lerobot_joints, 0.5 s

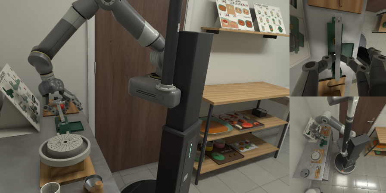R joints -59 45 -11 96 -12 63 148, 402 389 95, -9 -23 -97, -45 -86 24, 9, tips 0 -17 175, 30 99 175, 0 15 177, -30 95 176. Torso joints 852. Base. Camera -484 912 529, 55 -77 -32, -80 -60 8
{"j1.pos": -59.3, "j2.pos": 44.7, "j3.pos": -11.3, "j4.pos": 95.7, "j5.pos": -12.4, "j6.pos": 62.8, "j7.pos": 147.6, "grip.pos": 6, "thumb_x.pos": 0.0, "thumb_y.pos": -17.1, "thumb_z.pos": 174.8, "index_x.pos": 30.3, "index_y.pos": 98.9, "index_z.pos": 175.2, "middle_x.pos": 0.0, "middle_y.pos": 15.4, "middle_z.pos": 177.1, "ring_x.pos": -30.3, "ring_y.pos": 95.1, "ring_z.pos": 175.6, "t1.pos": 852.3, "forward.pos": 0.0, "left.pos": 0.0, "turn_left.pos": 0.0}

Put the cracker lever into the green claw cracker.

{"j1.pos": -57.5, "j2.pos": 39.8, "j3.pos": -9.6, "j4.pos": 107.5, "j5.pos": -3.8, "j6.pos": 41.6, "j7.pos": 151.1, "grip.pos": 0, "thumb_x.pos": 0.0, "thumb_y.pos": 4.8, "thumb_z.pos": 164.8, "index_x.pos": 30.3, "index_y.pos": 98.7, "index_z.pos": 175.3, "middle_x.pos": 0.0, "middle_y.pos": -19.6, "middle_z.pos": 158.0, "ring_x.pos": -30.3, "ring_y.pos": 95.2, "ring_z.pos": 175.5, "t1.pos": 852.3, "forward.pos": -0.2, "left.pos": 0.0, "turn_left.pos": 0.0}
